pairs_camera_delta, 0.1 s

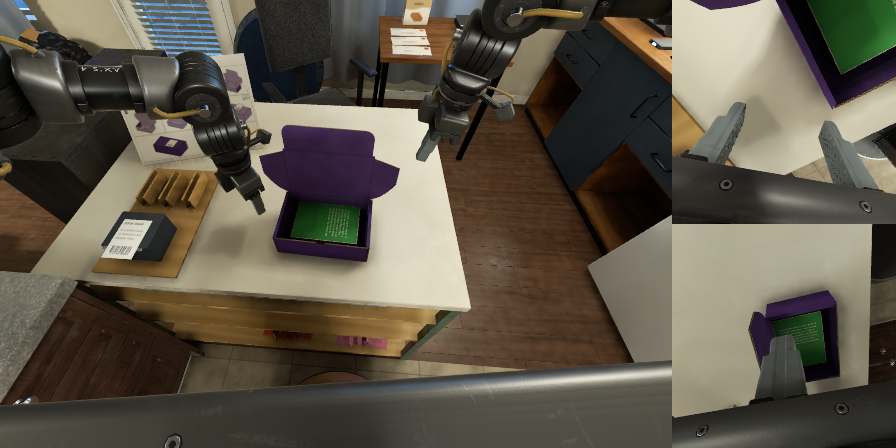R 178 -143 568, -17 54 82, -13 81 -57, 0. L -202 -62 661, 0 48 88, 63 68 -37, 71. Base. Camera 680, 0 -57 -82

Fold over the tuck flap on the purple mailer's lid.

R: position x=-43 y=-33 z=-20 rotation rx=+1.0 ry=-7.3 rz=+5.0 | L: position x=-19 y=-9 z=-4 rotation rx=-1.6 ry=-10.2 rz=-16.4 grip=-33 | base forward=+0 left=+0 turn_left=+0.0
